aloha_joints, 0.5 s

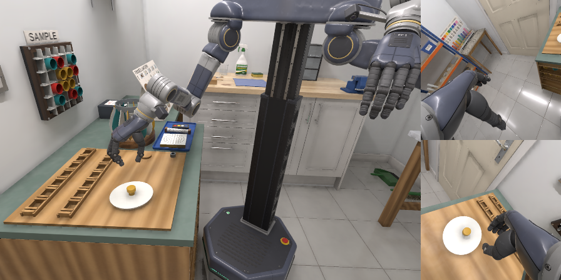R joints 29 32 -46 90 -5 -88 49, 557 -231 110, 0 1 -100, 85 -53 0, 33, tips 16 24 124, 21 71 125, 4 73 125, -12 76 122, -28 78 109. L joints 86 80 -49 127 84 -99 33, 361 312 358, 0 0 -100, -100 0 0, 96, tips 15 12 123, 21 -106 124, 4 -106 125, -13 -107 122, -28 -104 102. Torso joints 650. Base. Camera 931 288 485, -76 -48 -44, -55 83 5
[1.506, 1.389, -0.854, 2.215, 1.458, -1.726, 0.572, 1.00, 0.015, 0.012, 0.123, 0.021, -0.106, 0.124, 0.004, -0.106, 0.125, -0.013, -0.107, 0.122, -0.028, -0.104, 0.102, 0.503, 0.558, -0.796, 1.576, -0.079, -1.536, 0.853, 0.35, 0.016, 0.024, 0.124, 0.021, 0.071, 0.125, 0.004, 0.073, 0.125, -0.012, 0.076, 0.122, -0.028, 0.078, 0.109, 0.650, 0.000, 0.000, 0.000]

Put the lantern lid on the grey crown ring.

[1.508, 1.390, -0.853, 2.216, 1.460, -1.727, 0.573, 1.00, 0.015, 0.012, 0.123, 0.021, -0.106, 0.124, 0.004, -0.106, 0.125, -0.013, -0.107, 0.122, -0.028, -0.104, 0.102, 0.330, 0.616, -0.794, 1.313, -0.114, -1.419, 1.037, 0.45, 0.015, 0.018, 0.124, 0.021, 0.076, 0.125, 0.004, 0.075, 0.125, -0.012, 0.076, 0.122, -0.028, 0.079, 0.110, 0.650, 0.000, 0.000, 0.000]
